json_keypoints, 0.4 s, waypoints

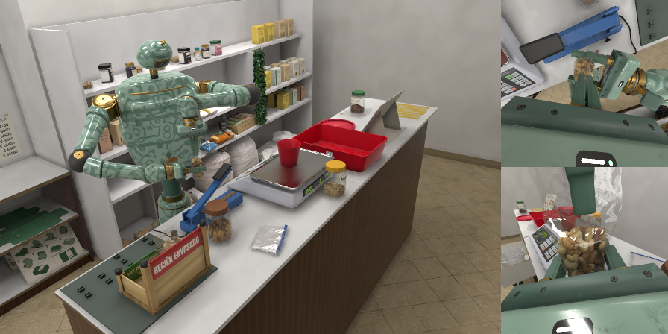R 392 84 212, 11 99 -4, 97 -10 24, 55. L 388 64 284, 14 -2 -99, -10 -100 1, 2. Base. Camera 1873 -263 942, -84 32 -44, 38 92 -5
{"right": {"points": [379.1, -35.2, 216.7, 356.0, 87.5, 202.9, 428.0, 80.4, 221.1]}, "left": {"points": [371.1, 66.8, 402.5, 386.7, 53.5, 283.7, 388.8, 75.3, 283.6]}, "base": [0.0, 0.0, 0.000]}

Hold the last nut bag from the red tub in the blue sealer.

{"right": {"points": [379.1, -35.2, 216.7, 356.2, 87.5, 203.0, 427.5, 80.5, 221.1]}, "left": {"points": [370.6, 67.2, 403.0, 384.4, 34.9, 284.4, 390.2, 94.5, 284.0]}, "base": [0.1, -0.2, 0.000]}
